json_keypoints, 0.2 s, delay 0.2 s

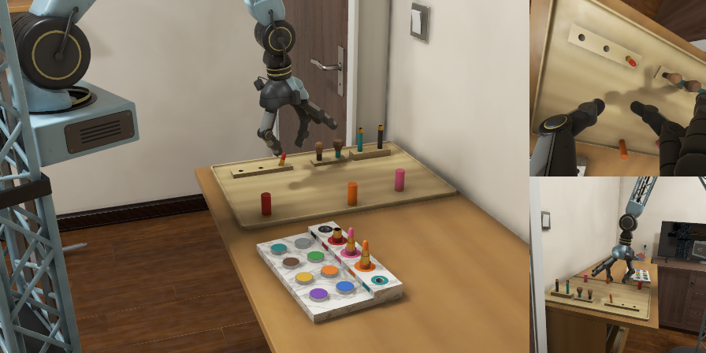R 598 -78 114, 12 0 -99, 99 -7 12, 43, tips 0 -34 176, 30 124 157, 0 32 179, -30 125 157. Camera -374 -1220 690, 56 72 -41, 78 -63 -4
{"arm": {"points": [584.6, -77.2, 232.8, 566.9, -75.6, 109.9, 629.8, -79.8, 117.2], "thumb": [0.0, -34.5, 175.8], "index": [30.3, 124.2, 157.4], "middle": [0.0, 32.3, 178.6], "ring": [-30.3, 124.8, 156.8]}}

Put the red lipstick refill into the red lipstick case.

{"arm": {"points": [598.4, -46.1, 230.9, 582.9, -39.2, 108.2, 639.7, -61.7, 115.1], "thumb": [0.0, -34.3, 175.9], "index": [30.3, 124.5, 157.1], "middle": [0.0, 31.3, 177.7], "ring": [-30.3, 124.5, 156.8]}}
